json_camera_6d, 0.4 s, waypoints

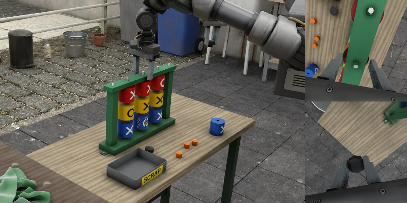R 246 -254 1832, -6 92 38, -94 8 -34, 29. L -36 -102 1609, -6 92 39, -79 -28 55, 55. Base. Camera 783, 6 -92 -38
{"right": {"position": [0.246, -0.254, 1.832], "rotation": [0.348, 0.382, -0.856, -0.935, 0.080, -0.345], "gripper": 0.029}, "left": {"position": [-0.036, -0.102, 1.609], "rotation": [-0.615, 0.269, -0.742, -0.786, -0.283, 0.549], "gripper": 0.055}, "base": [0.000, 0.000, 0.000]}

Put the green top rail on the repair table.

{"right": {"position": [0.247, -0.254, 1.833], "rotation": [0.348, 0.382, -0.856, -0.935, 0.080, -0.345], "gripper": 0.018}, "left": {"position": [-0.035, -0.099, 1.610], "rotation": [-0.614, 0.267, -0.742, -0.786, -0.286, 0.548], "gripper": 0.027}, "base": [0.000, 0.000, 0.000]}
